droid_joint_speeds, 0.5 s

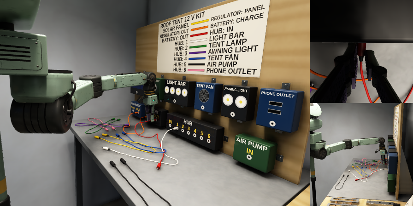R joints -61 96 87 54 -94 -88 7, 815 370 67, 13 0 -99, 0 -100 0, 12. Torso joints 618. Base. Camera 176 -541 350, 58 80 -16, 81 -58 5

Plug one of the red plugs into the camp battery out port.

[0.00, -0.01, -0.01, 0.00, 0.00, 0.03, 0.01, 1.00, 0.000, 0.000, 0.000, 0.000]
